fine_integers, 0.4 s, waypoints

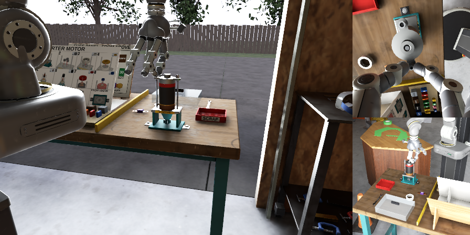R 495 -26 206, 0 0 -100, -99 -12 0, 6, tips 0 -16 175, 30 122 160, 0 14 178, -30 121 160. Base. Camera -167 -529 329, 79 50 -34, 54 -84 1
49510,-2559,20643,-23472,20867,97,597,0,-1555,17508,3034,12173,15971,0,1372,17755,-3034,12116,15956,0,0,0

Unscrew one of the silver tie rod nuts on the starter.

49592,-2679,20708,-27034,15963,-5,0,0,-725,17193,3034,10753,16946,0,-43,17148,-3034,10843,16880,1,0,1
